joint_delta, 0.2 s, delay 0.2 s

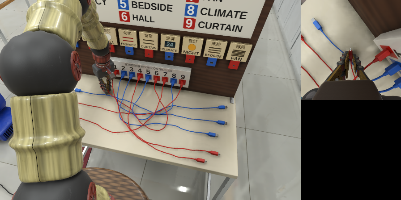R joints -14 43 30 71 8 30 -42, 691 190 38, 8 9 -99, 76 -65 0, 12. Torso joints 313. Camera -42 -175 820, 66 12 -74, 17 -99 -1

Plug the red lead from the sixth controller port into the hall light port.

R492420494556466519667488
